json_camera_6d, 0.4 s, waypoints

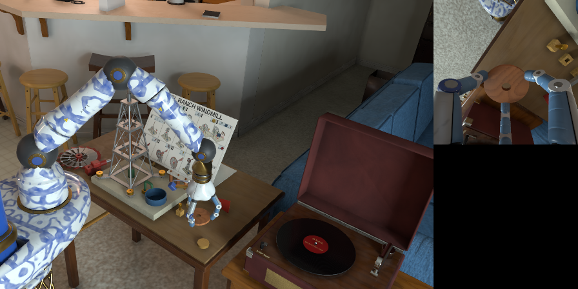R -59 233 1361, -8 85 51, 46 -42 78, 70, tips 0 -43 147, 38 22 147, -38 21 147. Base. Camera 1009, 8 -86 -51
{"arm": {"position": [-0.059, 0.233, 1.361], "rotation": [-0.884, -0.301, 0.359, 0.461, -0.423, 0.780], "gripper": 0.070, "thumb": [0.000, -0.043, 0.147], "index": [0.038, 0.022, 0.147], "middle": [-0.038, 0.021, 0.147]}, "base": [0.000, 0.000, 0.000]}

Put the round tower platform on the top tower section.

{"arm": {"position": [-0.109, 0.095, 1.362], "rotation": [-0.880, -0.304, 0.366, 0.468, -0.414, 0.781], "gripper": 0.055, "thumb": [0.000, -0.032, 0.145], "index": [0.023, 0.013, 0.144], "middle": [-0.023, 0.015, 0.144]}, "base": [0.000, 0.000, 0.000]}
